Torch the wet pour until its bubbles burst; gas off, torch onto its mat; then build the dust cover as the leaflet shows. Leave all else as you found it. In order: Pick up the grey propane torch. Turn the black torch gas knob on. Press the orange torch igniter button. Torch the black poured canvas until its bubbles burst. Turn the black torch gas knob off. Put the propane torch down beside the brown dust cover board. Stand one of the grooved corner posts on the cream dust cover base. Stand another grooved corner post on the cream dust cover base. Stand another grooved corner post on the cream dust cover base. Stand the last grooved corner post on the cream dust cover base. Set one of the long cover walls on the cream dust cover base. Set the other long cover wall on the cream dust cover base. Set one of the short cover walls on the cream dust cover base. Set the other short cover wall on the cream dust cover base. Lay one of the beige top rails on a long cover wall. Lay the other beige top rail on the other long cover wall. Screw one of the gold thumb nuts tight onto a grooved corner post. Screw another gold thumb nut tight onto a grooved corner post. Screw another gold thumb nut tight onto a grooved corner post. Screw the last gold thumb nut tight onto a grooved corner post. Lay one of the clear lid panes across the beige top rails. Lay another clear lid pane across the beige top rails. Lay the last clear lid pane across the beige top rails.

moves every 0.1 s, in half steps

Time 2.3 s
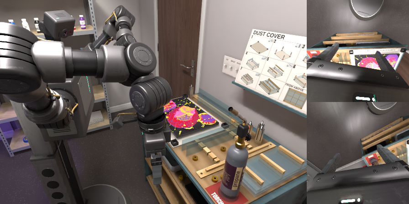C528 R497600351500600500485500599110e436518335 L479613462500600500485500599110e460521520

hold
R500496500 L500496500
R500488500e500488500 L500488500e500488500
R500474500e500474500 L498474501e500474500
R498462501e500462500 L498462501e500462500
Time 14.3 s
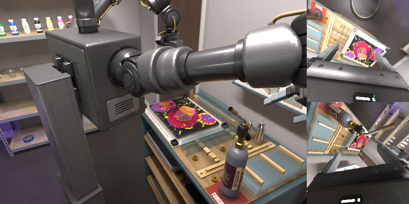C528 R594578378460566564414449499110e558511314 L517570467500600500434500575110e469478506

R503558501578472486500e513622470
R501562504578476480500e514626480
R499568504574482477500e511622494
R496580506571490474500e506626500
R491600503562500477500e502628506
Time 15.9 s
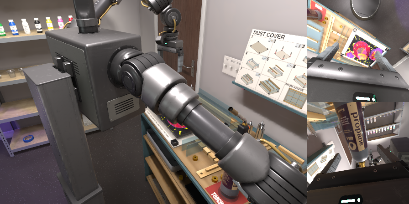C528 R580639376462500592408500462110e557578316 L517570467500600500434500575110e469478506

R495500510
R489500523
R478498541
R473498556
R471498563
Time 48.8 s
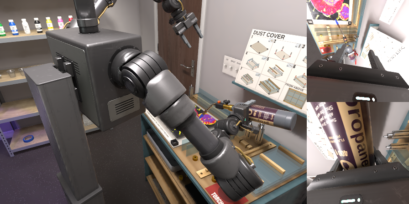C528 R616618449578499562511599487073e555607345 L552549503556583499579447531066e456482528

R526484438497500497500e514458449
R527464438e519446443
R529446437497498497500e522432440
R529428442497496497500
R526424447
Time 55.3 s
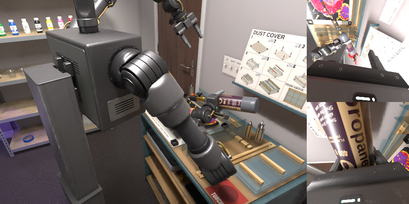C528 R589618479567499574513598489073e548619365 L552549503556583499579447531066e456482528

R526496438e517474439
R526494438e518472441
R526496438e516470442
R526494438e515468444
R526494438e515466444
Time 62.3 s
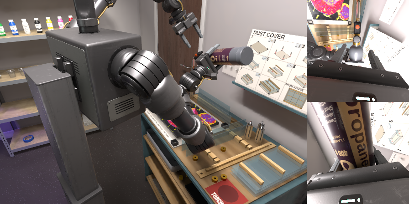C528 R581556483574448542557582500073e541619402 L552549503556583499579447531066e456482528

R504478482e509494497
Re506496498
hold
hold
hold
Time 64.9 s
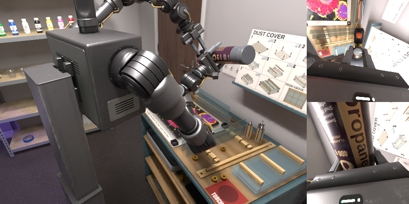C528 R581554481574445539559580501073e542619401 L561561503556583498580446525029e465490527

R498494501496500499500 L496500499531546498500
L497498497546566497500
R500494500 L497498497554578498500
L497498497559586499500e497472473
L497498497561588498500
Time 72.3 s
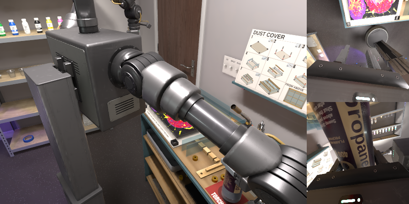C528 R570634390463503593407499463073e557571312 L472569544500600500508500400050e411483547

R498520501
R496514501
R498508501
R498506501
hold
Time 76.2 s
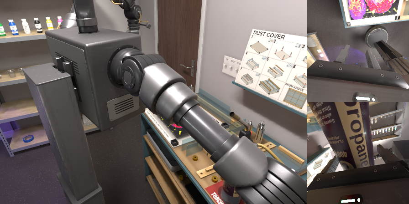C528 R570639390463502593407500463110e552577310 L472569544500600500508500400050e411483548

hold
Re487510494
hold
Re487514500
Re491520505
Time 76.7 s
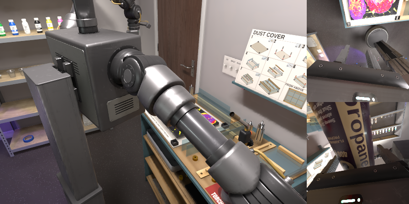C528 R570639390463502593407500463110e550579309 L472569544500600500508500400050e411483547

R500500500500500500500e492522507
Re494520508
Re498522511
Re499524515
Re499524517
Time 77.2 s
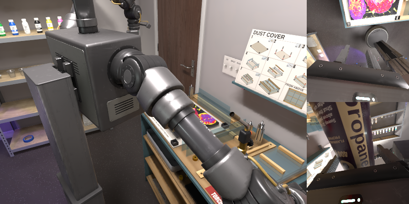C528 R570639390463502593407500463110e548586312 L472569544500600500508500400050e411483548

Re503524520
Re504524524
R499500498e507518521
R502502489
R510502473
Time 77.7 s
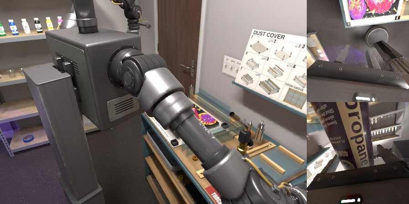C528 R571639389463502593407500463110e549590316 L472569544500600500508500400050e411483548

R520500453e533454497
R527498436e537442496
R532492428e536444500
R541484427500502500500
R547472433499502503500
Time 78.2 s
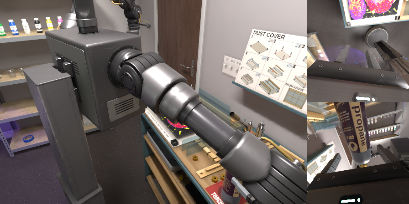C528 R579637372464502593407500464110e558577316 L472569544500600500508500400050e411483548

R555456445499504504500
R568440458499504504500
R579432471498506505500
R588426487496506506500
R586430511494504508500
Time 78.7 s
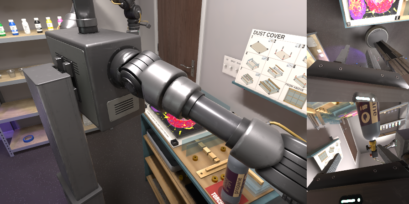C528 R600620364467503594406495467110e563567317 L472569544500600500508500400050e411483548

R573442541490502508500
R557460567487498505500
R540476586483492499500
R525492597482488496500
R512504604478484493500
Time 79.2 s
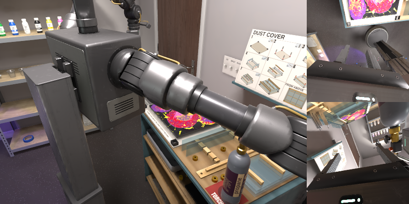C528 R611613384461516591408489462110e569561323 L472569544500600500508500400050e411483547

R504512606477482487500
R500516606475480481500
R496522601473476477500
R495524597471472472500
R494528595468470467500
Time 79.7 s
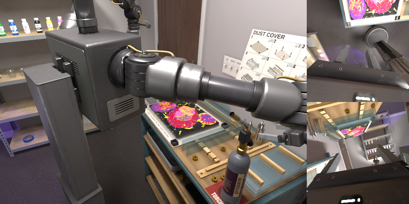C528 R611618411449545573417496445110e581550341 L472569544500600500508500400050e411483547

R496530592465468459500
R496532588465466453500e528448613
R500532580462466445500e518454608
R503532571458464440460e510464604
R511526564457462435460e506468599
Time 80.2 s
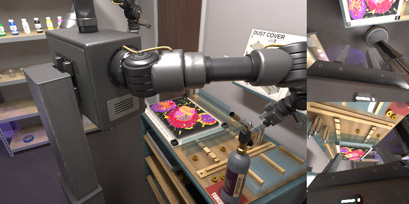C528 R611627432464586536439507421098e588537369 L472569544500600500508500400050e411483548

R517524551455462431460e501480589
R524516538457464428460e495480584
R524512528458468432469e493490578
R524504519465476442500e491490566
R520504510474484454500
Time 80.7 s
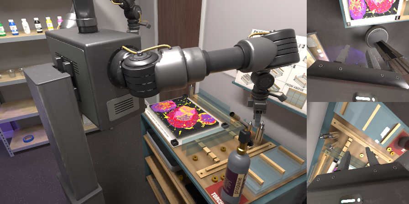C528 R617630441515599498468503405046e586533391 L472569544500600500508500400050e411483548

R514500504483492470500
R508500499490496484500
hold
hold
hold
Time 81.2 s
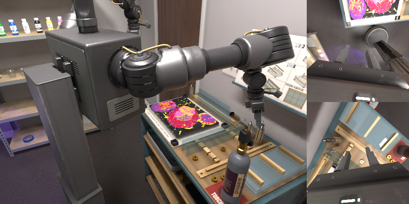C528 R618630441525597492471500404046e585532396 L472569544500600500508500400050e411483548

hold
hold
hold
R500502500
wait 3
B500500501
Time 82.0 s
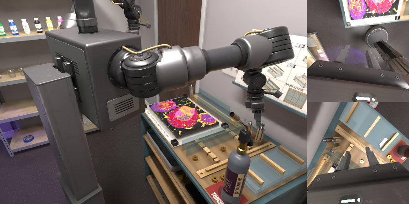C528 R618630441525597492471500404046e585532396 L472569544500600500508500400050e411483548

B500500505
B500500512
B500500521
L496500501 B500500529
R497498503 B500500535
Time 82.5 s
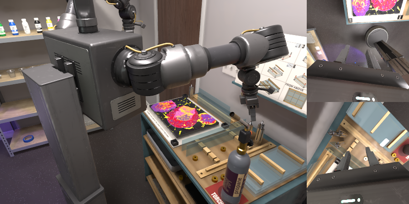C528 R616630454525597494478500402046e586532405 L462569546500600500515500401050e403483546

B500500541
L498500501 B500500549
R498500501 B500500555
L498500501 B500500560
B500500565
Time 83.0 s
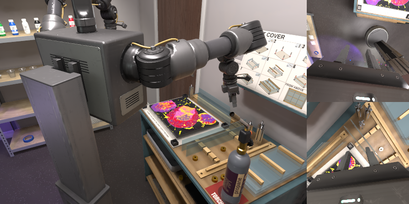C528 R603630490526597500498500400046e584532434 L435569549500600500535500406050e378483537

R499498503 B500500569
L497500499 B500500574
B500500577
B500500579
B500500581
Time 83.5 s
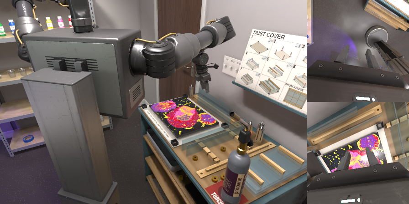C528 R574630535525597507527500404046e572532475 L395569542500600500560500420050e345483515

B500500582
B500500583
L497500499 B500500582
B500500581
B500500578
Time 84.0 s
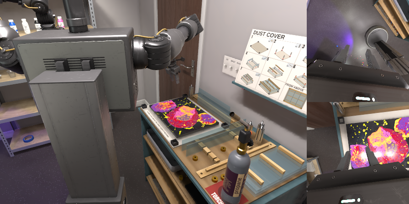C528 R530630571522597514556500417046e546532514 L357569523500600500582500443050e318483482

L501498497 B500500576
B500500574
B500500569
B500500564
B500500559
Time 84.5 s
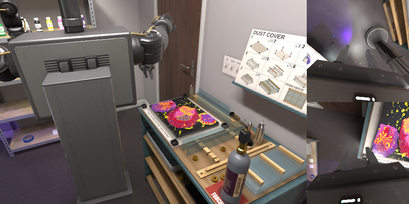C528 R485630590517597520576500435046e515532540 L331569498500600500594500467050e303483447

L503500501 B500500553
B500500548
R504500499 B500500541
B500500534
B500500527
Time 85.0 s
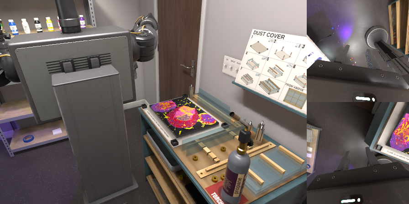C528 R456630595514597522585500448046e492532551 L319569480500600500598500482050e300483423

L503498501 B500500519
B500500511
R504500501 L503500503
B504500493
B511500481
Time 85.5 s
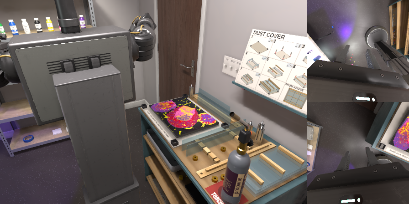C528 R453629596513596523586500449046e488532554 L317569479500600501599500484050e299483420

B518499468
R502506506 B524499456
L502502512 B529499447
R504504505 B534498440
B537498432
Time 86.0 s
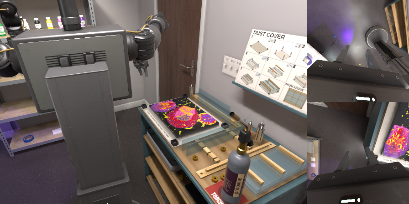C528 R482630604518597519574500433046e506532555 L327569516500600500594500465050e297483457

R504500501 B540497428
B541497426
B542497425
B541497427
B539497430
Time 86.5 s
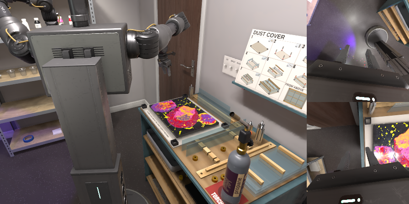C528 R527630605522597513553500415046e536532551 L352570564500600500580500440050e308483515

B535498437
B531498445
L497496492500500500500 B527498453
B521499463
R497498499 B514499476
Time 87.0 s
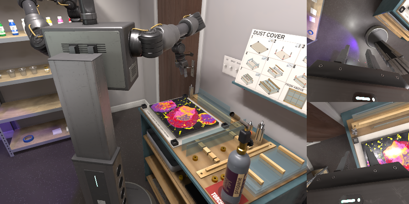C528 R555630599524597509536500407046e555532543 L376569591500600500568500426050e325483554

B507499487
R493496498 L494500494
hold
hold
hold
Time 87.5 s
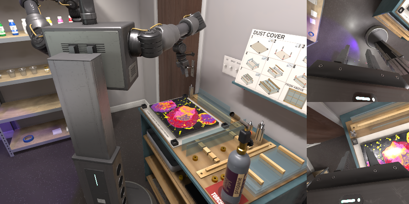C528 R556630598525597509535500406046e557532543 L377569591500600500567500426050e327483558

L503500503
hold
hold
hold
hold
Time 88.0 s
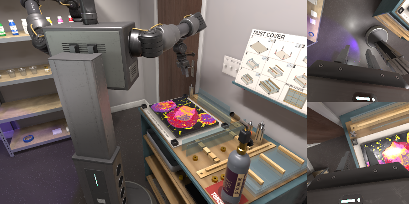C528 R556630598524597509535500406046e557532542 L377569592500600500567500425050e327483558

R500502500
R504508505e502512499
R512524511e503534501
R523542518e494540508
R532562525e483550518
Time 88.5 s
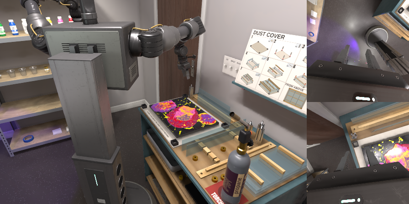C528 R560636601524597509535500406046e557538543 L378569592500600500567500425050e327483558

R534572531
R531566528
R525552523
R515530514
R506514504
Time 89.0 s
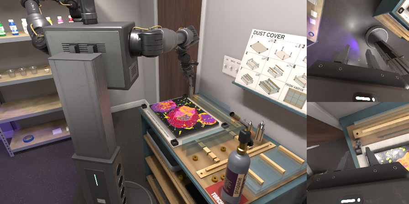C528 R566650607524597509535500406046e550550548 L377569592500600500567500425050e327483558

R503502501
hold
hold
hold
hold
R504510501
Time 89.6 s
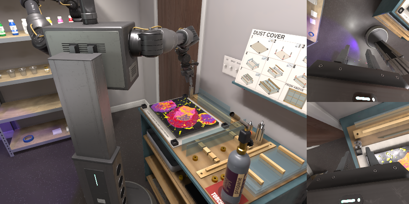C528 R566650607524597509535500406046e550551548 L377569592500600500567500425050e327483558

R509522501
R516544503500502500500
R523562505
R523570505
R517560507
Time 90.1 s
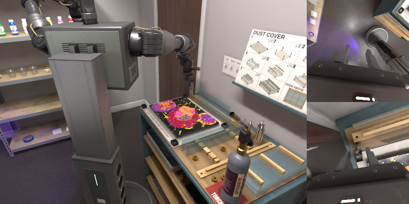C528 R570662608524597509534500406046e544562550 L377569592500600500567500425050e327483558

R510540505
R504520501
R502506499
hold
hold
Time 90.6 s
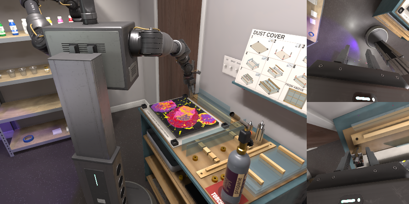C528 R572668608524597509534500406046e538570551 L377569592500600500567500425050e327483558

R500500500500500500468
hold
R500500500
hold
hold
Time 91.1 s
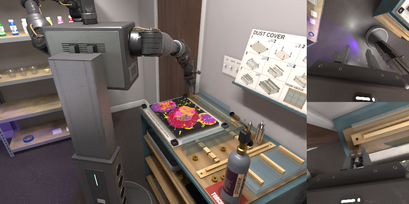C528 R572668608524597509534500406023e538570551 L377569592500600500567500425050e327483558

hold
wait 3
R500496500
R502484499
R501470502
R494456500500498500500
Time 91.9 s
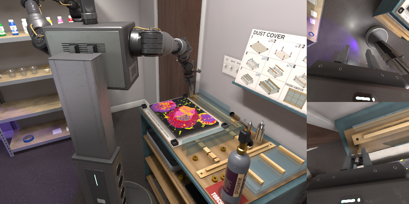C528 R572664608525597509534500406023e540567550 L378569592500600500567500425050e327483558

R487446498500496500500
R471454495500494500500
R455474492500494500500
R453494493500494500500
R459506493498494501500
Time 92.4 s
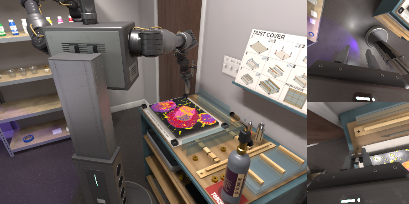C528 R563657607524596510539500408023e548556549 L377569592500600500567500425050e327483558

R473510496
R487506498501498502500
hold
R499500498500498500500
hold
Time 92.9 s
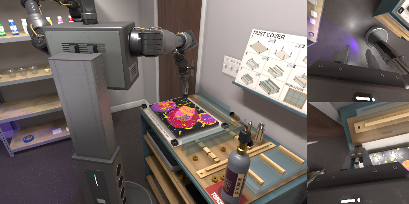C528 R560658607524597511541500409023e548557549 L378569592500600500567500425050e327483558

hold
hold
R500502500
R502506499
R501508497
